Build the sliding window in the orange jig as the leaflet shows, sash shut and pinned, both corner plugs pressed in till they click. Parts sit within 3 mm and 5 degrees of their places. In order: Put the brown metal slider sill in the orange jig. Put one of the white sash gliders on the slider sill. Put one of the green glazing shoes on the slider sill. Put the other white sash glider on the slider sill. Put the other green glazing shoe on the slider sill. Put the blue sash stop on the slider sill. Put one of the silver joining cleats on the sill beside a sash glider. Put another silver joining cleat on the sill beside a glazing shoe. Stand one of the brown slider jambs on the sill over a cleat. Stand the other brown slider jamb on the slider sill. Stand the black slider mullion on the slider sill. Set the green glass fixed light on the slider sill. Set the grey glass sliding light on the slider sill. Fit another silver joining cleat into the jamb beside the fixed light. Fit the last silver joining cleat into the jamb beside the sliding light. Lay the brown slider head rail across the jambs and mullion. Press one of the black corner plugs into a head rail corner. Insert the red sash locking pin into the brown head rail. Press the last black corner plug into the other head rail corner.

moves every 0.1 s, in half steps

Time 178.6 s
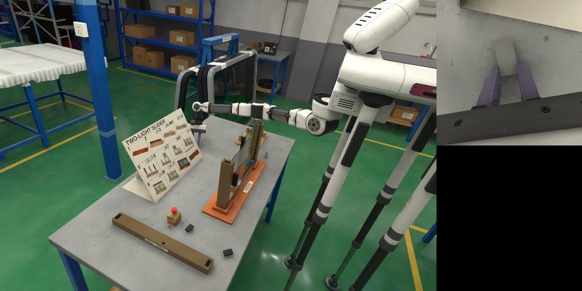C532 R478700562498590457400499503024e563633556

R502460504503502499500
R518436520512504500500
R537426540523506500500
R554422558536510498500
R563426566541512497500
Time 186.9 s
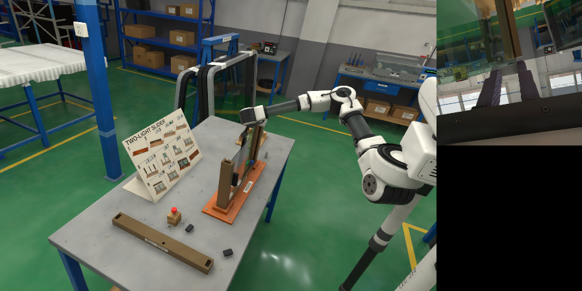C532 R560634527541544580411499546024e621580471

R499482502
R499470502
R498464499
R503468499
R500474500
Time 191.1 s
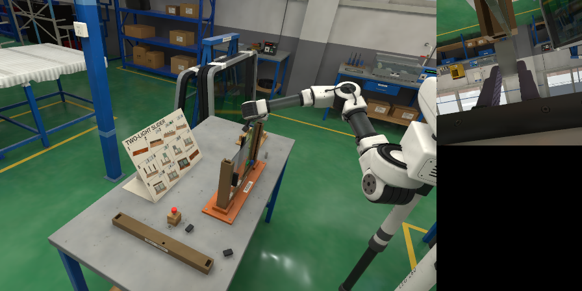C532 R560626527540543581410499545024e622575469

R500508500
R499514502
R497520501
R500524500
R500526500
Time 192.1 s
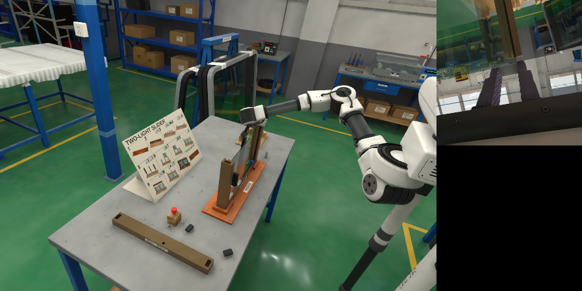C532 R560634527541544580411499546024e621579471

hold
hold
R499494502
R499482502
R499470502e509488496
R498464499
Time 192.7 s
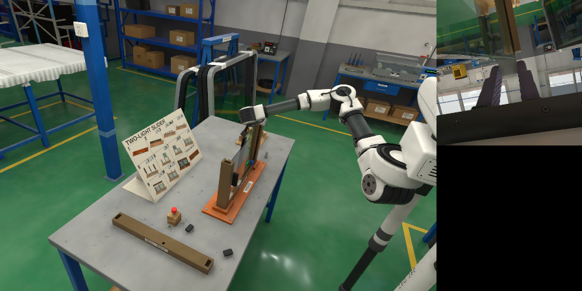C532 R559631528541543581411499545024e621578471

R503468499
R500474500
R500486500
hold
hold
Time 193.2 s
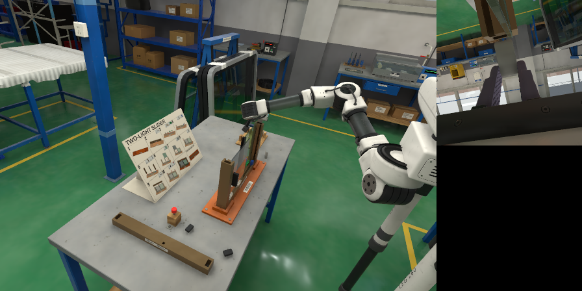C532 R560626527540543581410499545024e622575470

hold
R498506499
R499512497
R501518498
R500520500
R500524500
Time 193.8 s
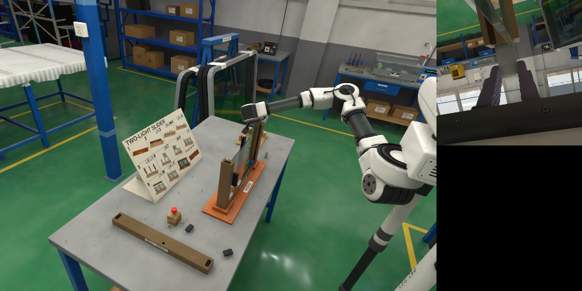C532 R560628527540543581411499545024e622577470

R500526500
R500526500
R500524500
R500518500
hold
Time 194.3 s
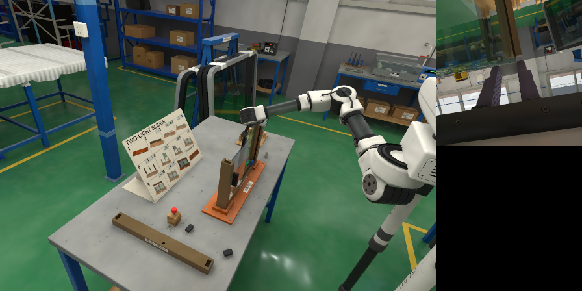C532 R560634527541544580411499546024e621580471

hold
hold
R499494502
R499482502
R499470502
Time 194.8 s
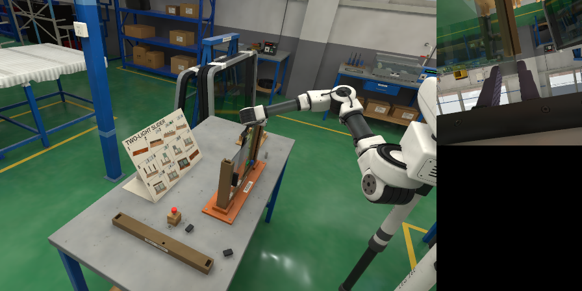C532 R560632527541543580411500546024e621579471

R497464501
R502468501
R499474502
R499486502
R500494500
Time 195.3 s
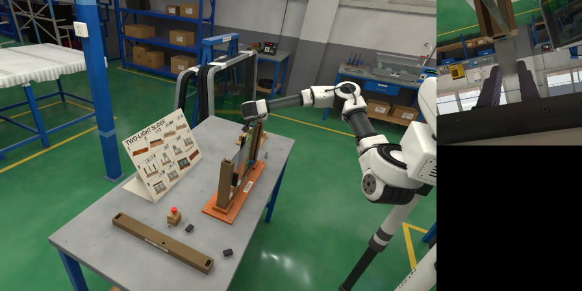C532 R560626528540543581410499544024e622575469

hold
hold
R500506500
R501512498
R501518498
R500520500
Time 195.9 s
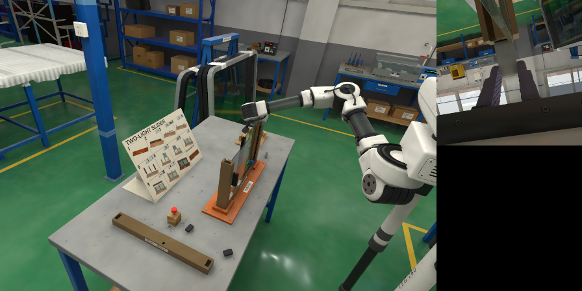C532 R560628527540543581411499545024e622576470

R500524500
R500526500e498520508
R500526500
R500524500
R499518502
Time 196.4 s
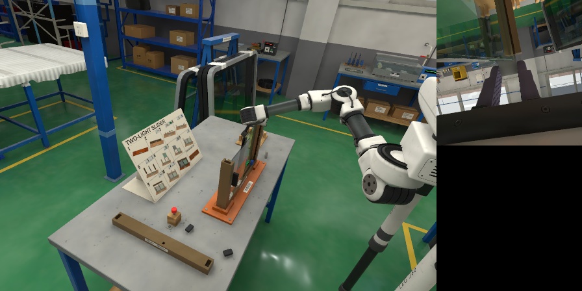C532 R560633527541544580411499546024e621579471

R499512502
hold
hold
R499494502
R499482502
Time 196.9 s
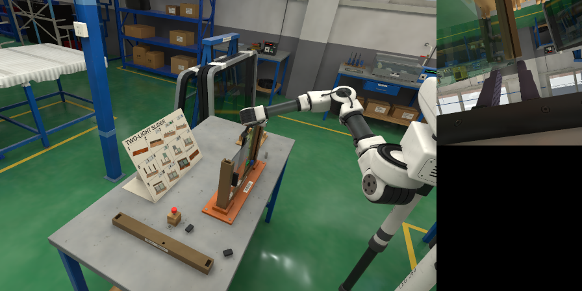C532 R560633527541544580411499546024e621580471

R497470501
R497464501
R500468500
R500474500
R500484500
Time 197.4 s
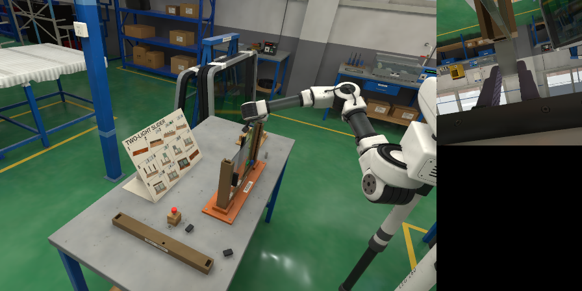C532 R560626527540543581410499544024e622575470

hold
hold
hold
R498506499
R498512499
R500518500
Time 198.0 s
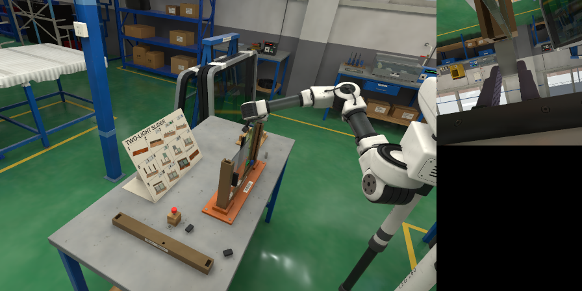C532 R560627527540543581410499545024e622575470

R500522500
R500524500
R500526500
R500526500
R500524500
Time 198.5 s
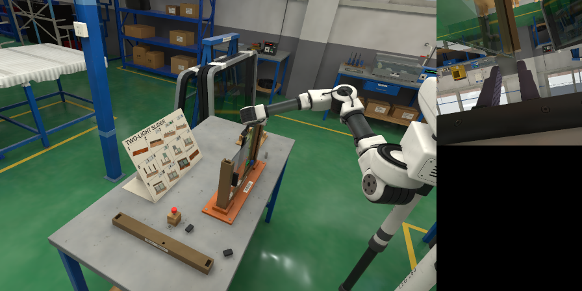C532 R560632527541544580411499546024e621578471

R499518502
hold
R499508502
hold
R499504502
R499494502
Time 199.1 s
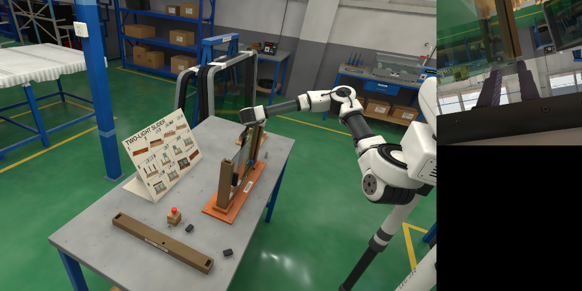C532 R560634527541544580411499546024e621579471

R499482502
R499470502
R500464500500496500500
R503468499e511490497
R500474500e508494498
